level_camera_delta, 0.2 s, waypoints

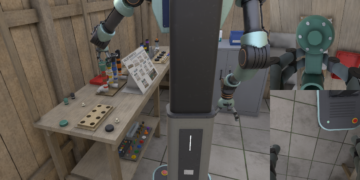R 474 701 966, 0 100 0, -99 0 11, 126, tips 0 -75 146, 12 74 147, -12 74 147. L -262 435 1406, 2 100 -2, -93 2 37, 23, tips 0 19 144, 12 -21 146, -12 -21 146. Base. Camera 1451, -3 43 90, 100 8 0

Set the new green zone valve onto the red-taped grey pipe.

R500500500500500500500 L500500499500500500485t500470484i500524491m500525490 B500500500
